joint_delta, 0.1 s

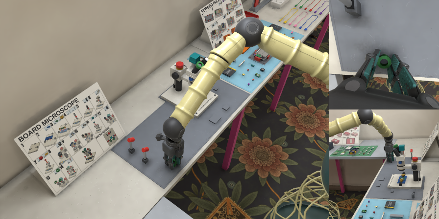R joints 110 14 48 88 -65 -56 98, 796 10 22, 0 0 -100, -64 -77 0, 31. Torso joints 577. Camera 677 793 1204, 13 -67 -73, -98 -20 0

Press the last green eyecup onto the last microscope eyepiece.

R504501501502503498499492
